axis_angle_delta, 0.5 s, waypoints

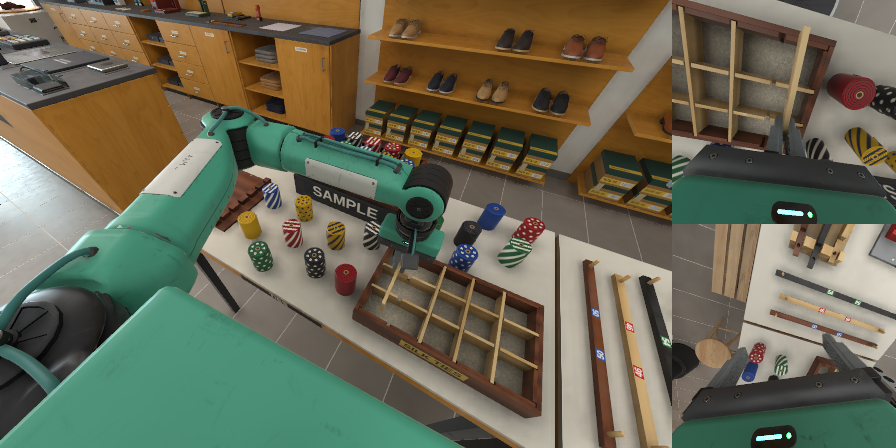R 703 -423 262, 0 1 -100, -92 -40 0, 110. L 456 36 100, 0 0 -100, 4 100 0, 5. Base. Camera 127 33 562, 61 29 -74, 43 -90 0

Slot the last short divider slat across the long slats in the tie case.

right position: 0.0 0.0 0.0; rotation: -0.99 0.15 0.07 0.1
left position: -0.7 -2.9 -1.9; rotation: 0.03 0.02 -1.00 3.0; gripper: 0.0
base: 0.0 0.0 0.0
